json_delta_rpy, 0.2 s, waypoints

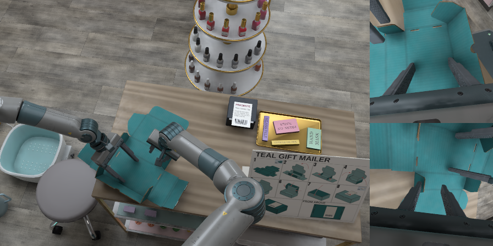R 627 -32 78, 3 29 -96, 11 95 29, 53. L 540 66 19, -5 -52 -85, -100 10 0, 90. Base. Camera 192 -352 1339, 42 20 -88, 40 -92 -1

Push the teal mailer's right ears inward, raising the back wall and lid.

{"right": {"position": {"x": -2.8, "y": -18.7, "z": 24.3}, "rotation": {"roll": -6.8, "pitch": 7.4, "yaw": -15.9}, "grip": 0.60}, "left": {"position": {"x": -1.1, "y": -0.8, "z": -18.8}, "rotation": {"roll": 0.6, "pitch": 0.1, "yaw": 0.0}}}
